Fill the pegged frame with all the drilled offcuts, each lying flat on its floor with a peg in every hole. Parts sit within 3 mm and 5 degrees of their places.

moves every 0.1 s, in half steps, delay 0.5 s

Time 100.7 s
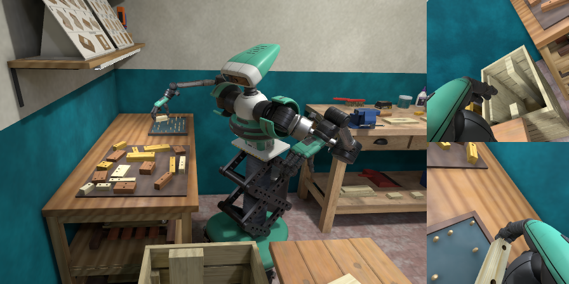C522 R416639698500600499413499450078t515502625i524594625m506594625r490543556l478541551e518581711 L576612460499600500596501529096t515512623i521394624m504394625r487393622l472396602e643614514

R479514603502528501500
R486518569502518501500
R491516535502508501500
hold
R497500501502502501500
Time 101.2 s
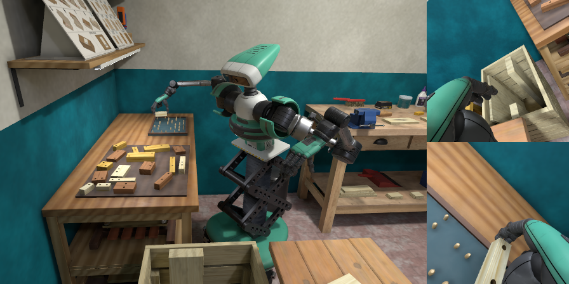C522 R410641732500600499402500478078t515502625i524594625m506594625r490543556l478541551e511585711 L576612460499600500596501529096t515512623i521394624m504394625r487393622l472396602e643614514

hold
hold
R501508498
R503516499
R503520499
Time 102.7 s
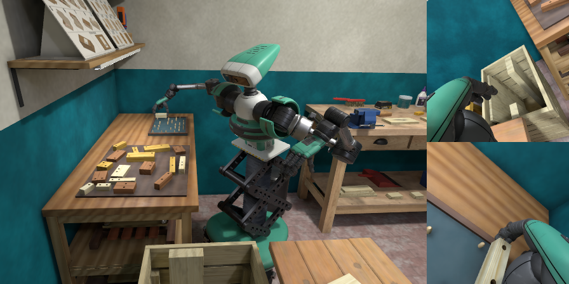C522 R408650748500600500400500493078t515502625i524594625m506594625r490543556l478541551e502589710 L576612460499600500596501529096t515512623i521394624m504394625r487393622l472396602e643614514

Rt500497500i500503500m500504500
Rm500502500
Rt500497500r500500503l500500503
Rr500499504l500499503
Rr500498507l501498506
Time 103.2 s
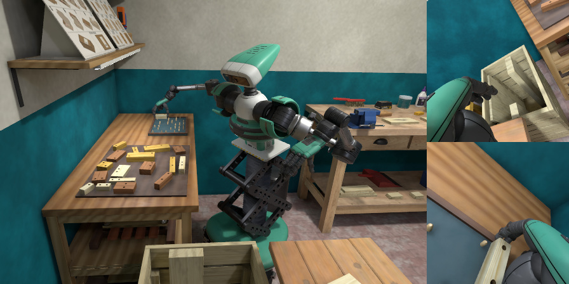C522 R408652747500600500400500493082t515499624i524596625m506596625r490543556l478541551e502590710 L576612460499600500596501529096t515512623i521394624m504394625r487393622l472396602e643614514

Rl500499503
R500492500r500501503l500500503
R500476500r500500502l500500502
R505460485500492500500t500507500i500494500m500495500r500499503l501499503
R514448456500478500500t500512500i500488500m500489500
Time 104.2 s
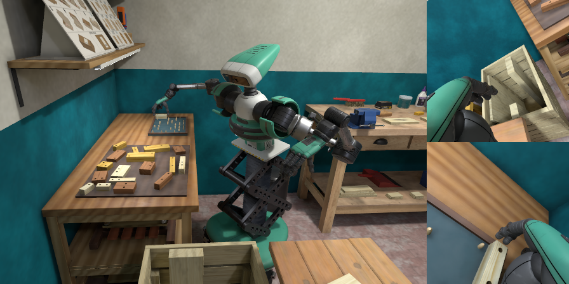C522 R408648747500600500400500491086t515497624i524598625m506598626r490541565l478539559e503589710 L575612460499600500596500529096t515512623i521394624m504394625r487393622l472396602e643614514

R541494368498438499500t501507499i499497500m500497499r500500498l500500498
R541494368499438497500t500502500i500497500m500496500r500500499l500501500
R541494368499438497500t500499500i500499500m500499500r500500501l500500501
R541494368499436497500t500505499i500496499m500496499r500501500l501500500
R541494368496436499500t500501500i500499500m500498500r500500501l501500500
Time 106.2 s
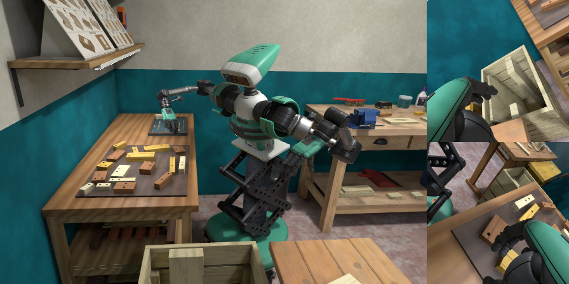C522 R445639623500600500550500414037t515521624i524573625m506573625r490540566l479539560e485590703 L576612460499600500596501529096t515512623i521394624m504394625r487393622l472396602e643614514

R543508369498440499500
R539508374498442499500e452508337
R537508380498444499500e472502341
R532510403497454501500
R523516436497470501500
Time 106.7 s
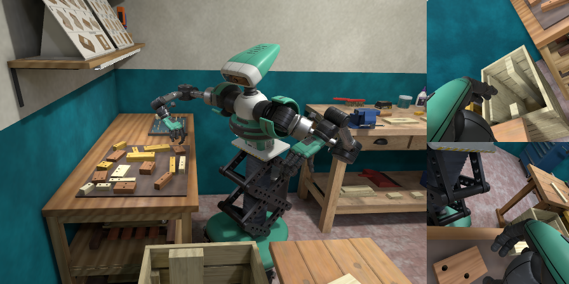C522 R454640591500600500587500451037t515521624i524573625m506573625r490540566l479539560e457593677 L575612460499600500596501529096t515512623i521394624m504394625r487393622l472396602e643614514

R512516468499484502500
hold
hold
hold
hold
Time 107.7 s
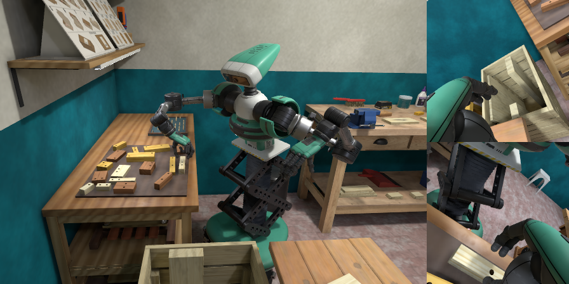C522 R465644556500600500600500504037t515521624i524573625m506573625r490540566l479539560e446597633 L576612460499600500596501529096t515512623i521394624m504394625r487393622l472396602e643614514

R501526503m500495500
R500512500t500505500i500495500m500495500
R500504500t500504500i500495500m500495500
Rt500504500i500495500m500495500
Rt500503499i500499500m500498499
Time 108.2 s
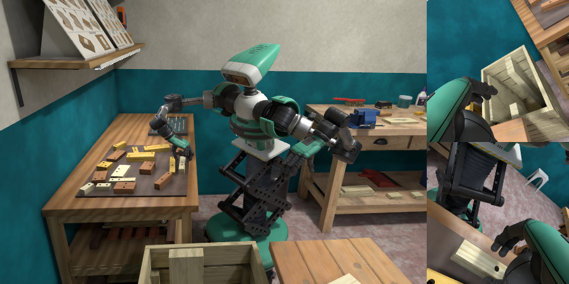C522 R464650556501600500600499503036t515521624i524572625m506572625r490540566l479539560e446599633 L575612460499600500596501530096t515512623i521394624m504394625r487393622l472396602e643614514

Rt501511497i499497499m500496498r500500498l500500498
Rt501518495i499494498m500493497r500500497
Rt501519494i499492497m500492496r500500497l501500497
Ri499491497m500490496r500500497
Rr500500497l501501497
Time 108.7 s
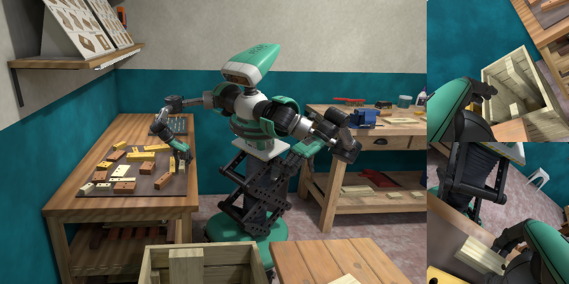C522 R464653556501600500600499503024t515526625i524565626m506565626r490540566l479539560e446601633 L576612460499600500596501529096t515512623i521394624m504394625r487393622l472396602e643614514

R500490500r500500497
R500474500r500500497l500500498e497484501
R495448509500504500500r500500497l500500498e496472513
R490424524500514500500e494466536
R479426552500534500500r499501498l500501498e498470577
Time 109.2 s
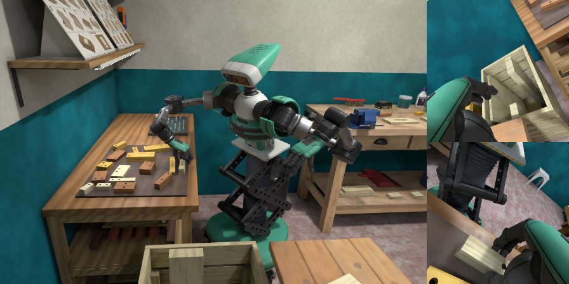C522 R464653556501600500600499503022t515529624i524565625m507565625r490540563l479539557e446601633 L576612460499600500596501529096t515512623i521394624m504394625r487393622l472396602e643614514

R464456585502556501500e509482627
R452482608502570501500e525490660
R449492618500576500500t502518495r500501499l500501499e545494664
R451494617500576500500e565492662
R452492615500576500500
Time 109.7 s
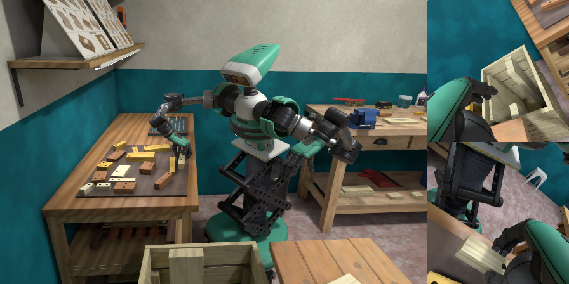C522 R464647557501600500600499502022t515529624i524565625m507565625r491540559l479540553e446597636 L576612460499600500596500529096t515512623i521394624m504394625r487393622l472396602e643614514

R452494615503576499500r500502499
R449492616503576499500
R451494617502576501500
R451494617502576501500
R454494615502576501500
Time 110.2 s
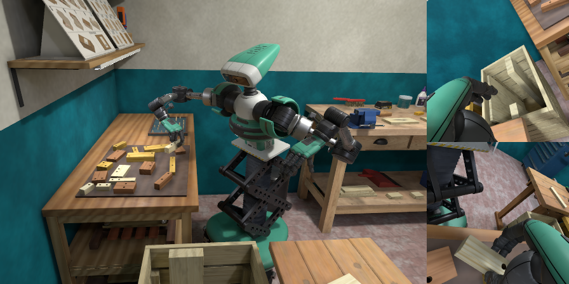C522 R453638583500600499584500446022t516529624i524565625m507565625r490541557l478542551e454593672 L575612460499600500596501529096t515512623i521394624m504394625r487393622l472396602e643614514

R456494614502576501500
R461494613502576501500e611494547
R465494613502576501500e605496534
R468494610502576501500
R472498611502576501500
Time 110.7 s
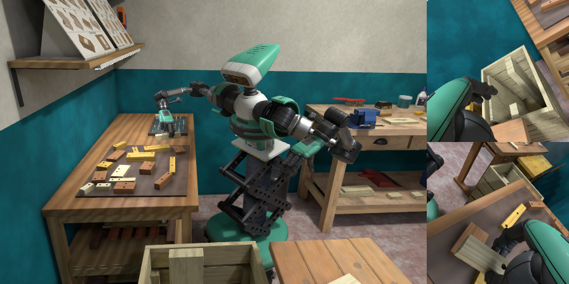C522 R441636612500600500533500406022t516529624i524565625m507565625r490543556l478542551e479591700 L575612460499600500596501529096t515512623i521394624m504394625r487393622l472396602e643614514

R475498610501576503500
R479498609502576501500
R482498608502576501500
R485500609502576501500e561476495
R488500608502576501500
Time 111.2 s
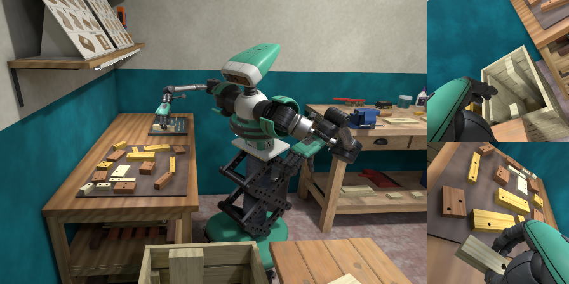C522 R432635641501600500468500405022t516529624i524565625m507565625r490543556l478542551e506588711 L576612460499600500596501529096t515512623i521394624m504394625r487393622l472396602e643614514

R492500607502576501500
R495500606502576501500
R499502605502576501500
R502504604502576501500e518468489
R506504605502576501500e511476491
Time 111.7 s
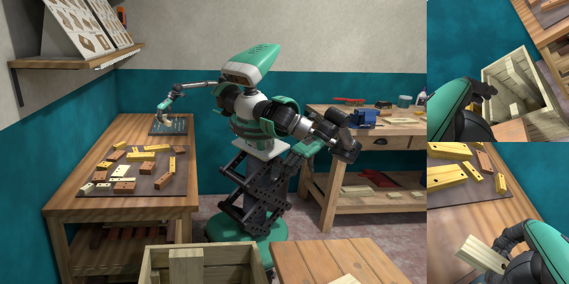C522 R427635668500600500416500445022t516529624i524565625m507565625r490543556l478542551e524582711 L576612460499600500596501530096t515512623i521394624m504394625r487393622l472396602e643614514

R508506604502576501500e502480494
R510506604502578501500e493482496
R511506602502578501500
R511506602503578499500
R511504602501576498500
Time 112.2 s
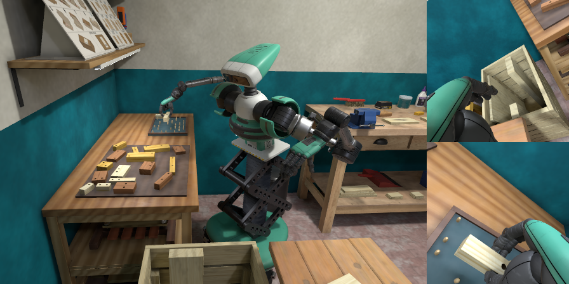C522 R427635695500600500400500508022t516529624i524565625m507565625r490543556l478542551e533574708 L576612460499600500596501529096t515512623i521394624m504394625r487393622l472396602e643614514

R511506602501576498500
R513508603503576499500
R511510601503576499500
R510514585502566501500
R505518561500546500500
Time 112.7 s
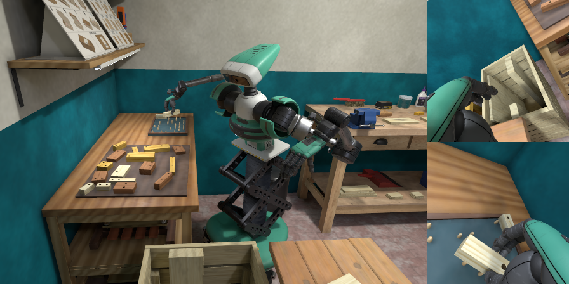C522 R430637721499600500426500568022t516529624i524565625m507565625r490543556l478542551e531570707 L576612460499600500596501529096t515512623i521394624m504394625r487393622l472396602e643614514

R504516533501526498500e475516505
R502508513
hold
hold
hold
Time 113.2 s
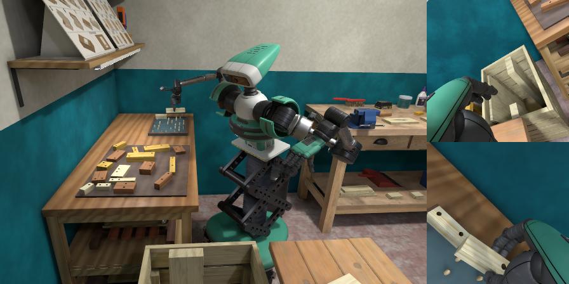C522 R433638745499600500481500598022t516529624i524565625m507565625r490543556l478542551e520569708 L576612460499600500596501529096t515512623i521394624m504394625r487393622l472396602e643614514

hold
R500510500
R500518500
R500518500498500499500
R500512500
R501510498
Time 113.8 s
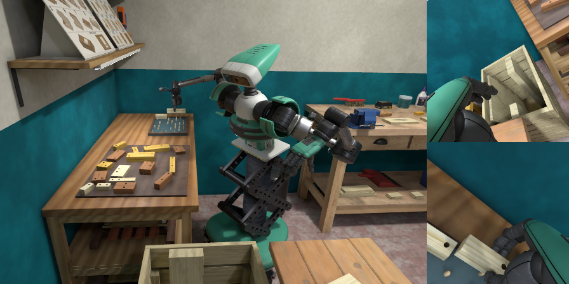C522 R433641750500600500492500600022t516529624i524565625m507565625r490543556l478542551e517572709 L576612460499600500596501529096t515512623i521394624m504394625r487393622l472396602e643614514

R501508498
R498504499
R497504501
R498506499
R500510500
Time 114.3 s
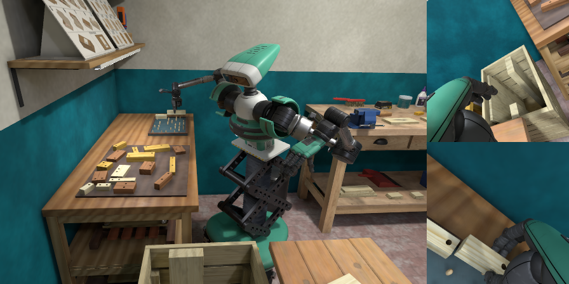C522 R433644750500600499492501600022t516529624i524565625m507565625r490543556l478542551e516572709 L575612460499600500596501529096t515512623i521394624m504394625r487393622l472396602e643614514

R500512500
R500514500
R500514500
R500514500
R500514500
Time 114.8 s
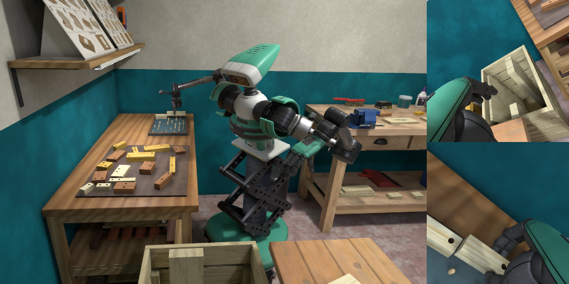C522 R433646750501600499492501600022t516529624i524565625m507565625r490543556l478542551e515573709 L576612460499600500596501529096t515512623i521394624m504394625r487393622l472396602e643614514

R500516500t501514496i500494499m499493498
R500512500t500505499i500498500m500498500
R500508500t500499500i500501500m500501500
Rt500499500
Rt500499500i500502500m500502500
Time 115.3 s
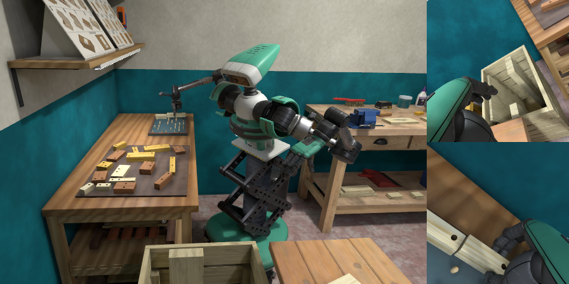C522 R433649750500600499492501600022t516529624i524565625m507565625r490543556l478542551e514574709 L576612460499600500596501529096t515512623i521394624m504394625r487393622l472396602e643614514

Rt500498500i500502500m500502500
Rt500496500i500504500m500504500
Ri500502500r500499501l500500501
Ri500502500r500498504l501498503
Rr500499503l501498505
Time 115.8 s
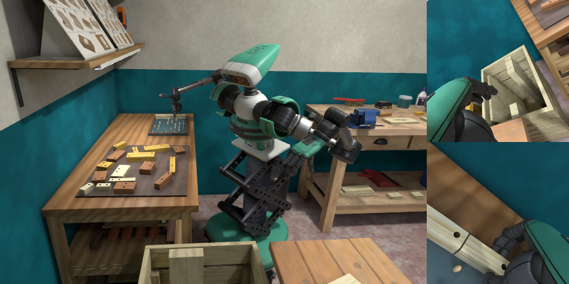C522 R433652750500600499492501600026t516526624i524567625m507567625r490543556l478542551e513574709 L576612460499600500596501529096t515512623i521394624m504394625r487393622l472396602e643614514

Rr500499506l500499503
hold
R500490500l500500502
R500474500r500500502
R497458482500496500500r500500502
R492446453500490500500r500500502l500500502
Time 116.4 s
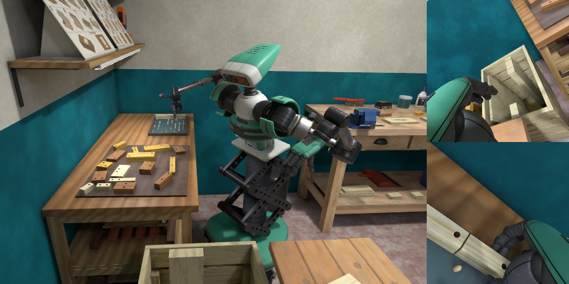C522 R433652750500600499492501600033t515523624i524571625m507571625r490541559l479540554e513574709 L576612460499600500596501529096t515512623i521394624m504394625r487393622l472396602e643614514

R487452418500484500500t500495500i500505500m500505500
R482470387500478500500t500489500i500511500m500511500r500499501
R480488369500476500500t500485500i500514500m500515500
R478494362500474500500l501499501e491502501
R478496362498474499500
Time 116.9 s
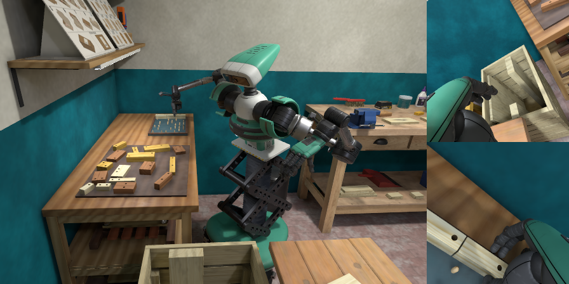C522 R433648749500600499491501600033t515523624i524571625m507571625r490541564l478540557e515573709 L575612460499600500596501529096t515512623i521394624m504394625r487393622l472396602e643614514

R477494364498474499500
R477496364498474499500
R477494364500474500500
R478494362499474502500
R477494364497474501500
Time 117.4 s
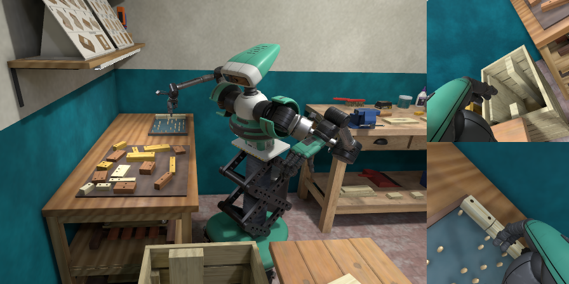C522 R428640722500600500474500596062t515509624i524585625m507586626r490540566l478539559e516570708 L576612460499600500596500529096t515512623i521394624m504394625r487393622l472396602e643614514

R477496364498472499500
R477498364498472499500
R478498362498474499500
R477498364498474499500
R477500364500474500500
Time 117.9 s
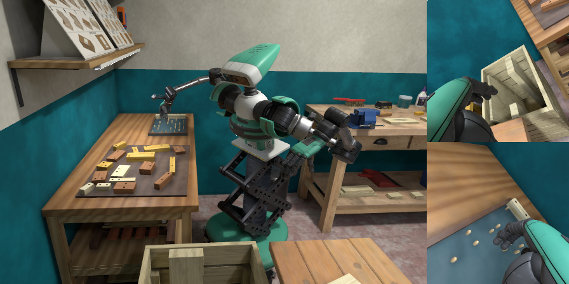C522 R422639688500600501453499588065t515507624i524586625m507587625r490540566l479539560e506572708 L576612460500600500596500529096t515512623i521394624m504394625r487393622l472396602e643614514

R477500364500474500500
R478500362500474500500
R478500362497474501500
R478502362497474501500e423558407
R477504364499474502500e432546400
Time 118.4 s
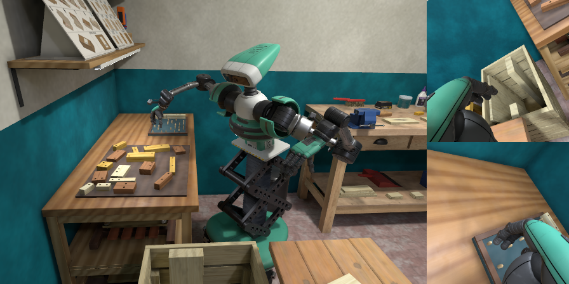C522 R416638653500600500434500575065t515507624i524586625m507587625r490540566l479539560e484582702 L576612460499600500596501530096t515512623i521394624m504394625r487393622l472396602e643614514

R477504364500474500500
R478504362500474500500
R480506363497472501500
R480506363497472501500
R477506364497474501500
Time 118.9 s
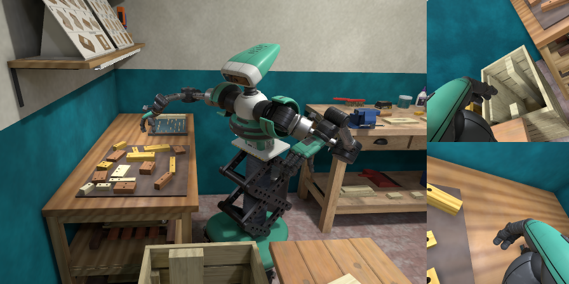C522 R410638619500600500419500558065t515507624i524586625m507587625r490540566l479539560e462600684 L575612460500600500596500529096t515512623i521394624m504394625r487393622l472396602e643614514

R477508364499474502500e484502389
R477508364499474502500e492494390
R477508364499474502500
R478508367497474501500
R478510373497474501500
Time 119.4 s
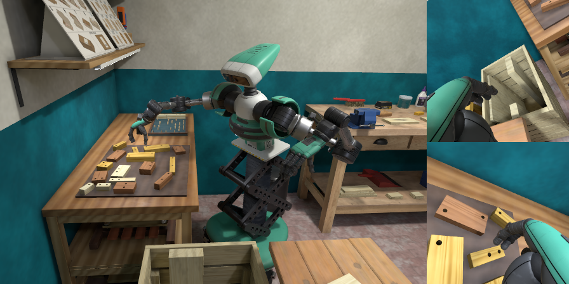C522 R404639585500600500408500538065t515507624i524586625m507587625r490540566l479539560e449608656 L575612460500600500596500529096t515512623i521394624m504394625r487393622l472396602e643614514

R481514397497480501500
R487518430497486501500
R492518466
R495510490
hold
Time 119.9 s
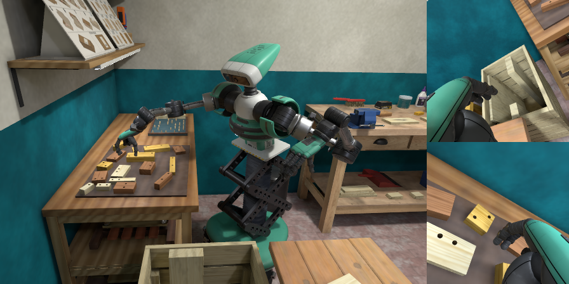C522 R398641551500600501401500517065t515507624i524586625m507587625r490540566l479539560e448607627 L576612460500600500596500530096t515512623i521394624m504394625r487393622l472396602e643614514

hold
R499500502500500500500
R500502500
R497512501
R496524501500498500500
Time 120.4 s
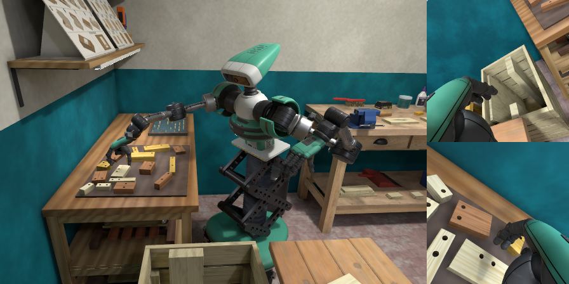C522 R395644535500600500400500506065t515507624i524586625m507587625r490540566l479539560e452606613 L576612460499600500596500529096t515512623i521394624m504394625r487393622l472396602e643614514

R497538501
R500544500t500504500i500497500m499497500
R500540500t500506500i500495500m499495500
R500532500i500495500m500495500
Rt499505500i500495500m500495500
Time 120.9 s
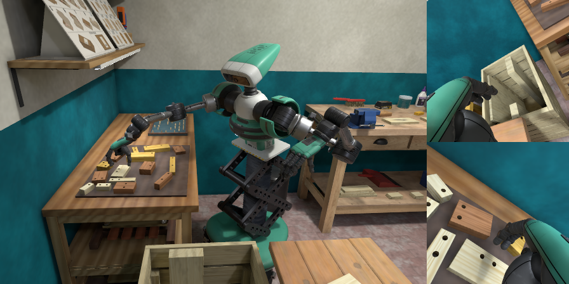C522 R395646535500600500400500506065t515507624i524586625m507587625r490540566l479539560e452606613 L576612460499600500596501530096t515512623i521394624m504394625r487393622l472396602e643614514

R502506501t499504500i500495500m500495500
Rt500499500i499500500m500495500
Rt500503500i499499500m500499500
Rt501511499i499496500m500497499r500501498l500500498
Rt501519498i500492499m500493498r500500497
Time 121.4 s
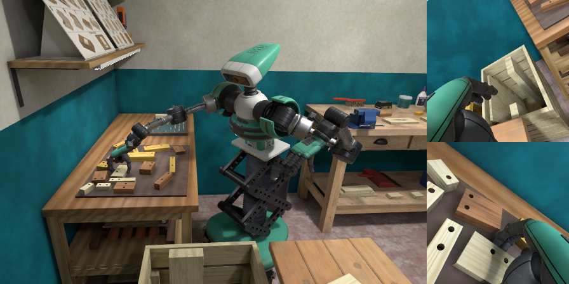C522 R395655535500600500400500505055t516512624i524581625m506582626r490540566l479539560e453610613 L576612460499600500596501529096t515512623i521394624m504394625r487393622l472396602e643614514

Rt501519497i500491499m500492498r500500497l501500497
Rt501519497i499489499m500490498r500500497
Rr500500497l501501497
R499490502r500500497
R500476500r500500497l500500498e493484502
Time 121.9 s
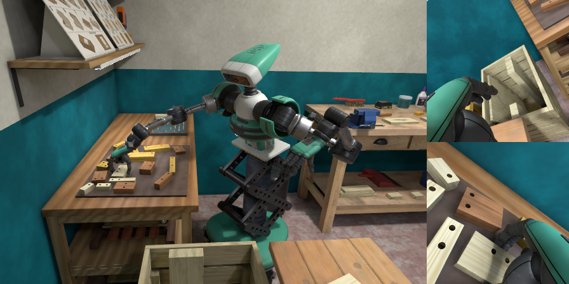C522 R395655535500600500400500505051t515514624i523580626m506580626r490540565l479539558e453611613 L576612460499600500596501529096t515512623i521394624m504394625r487393622l472396602e643614514

R501450509500496500500r500500497l500500498
R503422524500492500500
R509422558500482500500
R517450596500468500500r499501499l500501499
R523482628501456498500
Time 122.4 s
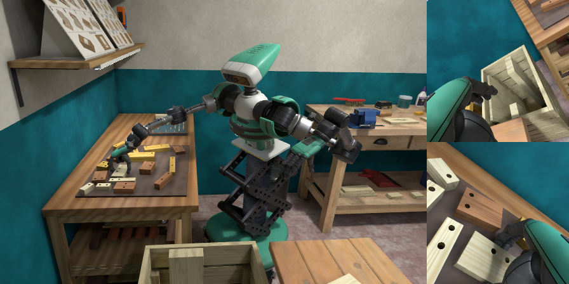C522 R395654535500600500400500505050t515514624i523579626m506579625r491540560l479540554e453611613 L576612460499600500596500529096t515512623i521394624m504394625r487393622l472396602e643614514

R526492639501452498500e502500680
R526492639501452498500r500501499l500501499e520486675
R529492638501452498500e538476668
R529494638501452498500e555466661
R529496638501452498500r500501499
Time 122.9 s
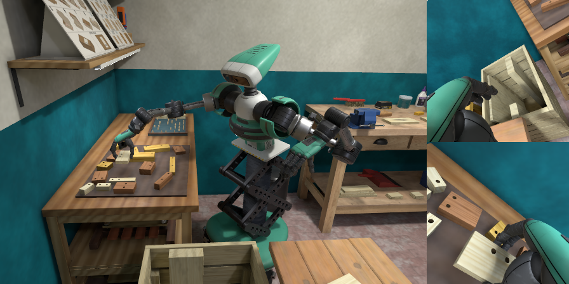C522 R397640549499600500401499489050t515514624i523579626m506579625r490540558l479540552e448607628 L576612460499600500596501529096t515512623i521394624m504394625r487393622l472396602e643614514

R527496637499452497500
R527498637499452497500
R527500637501452498500
R527500637501452498500
R525502636499452497500
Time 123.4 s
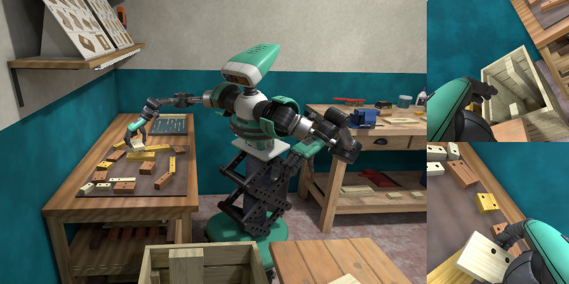C522 R404639583499600500413499450050t515514624i523579626m506579625r490541557l478542551e454603670 L576612460499600500596501530096t515512623i521394624m504394625r487393622l472396602e643614514

R525504636499452497500e588458548
R524506638499452497500
R524508638499452497500
R524512638501452498500
R525510636500452500500
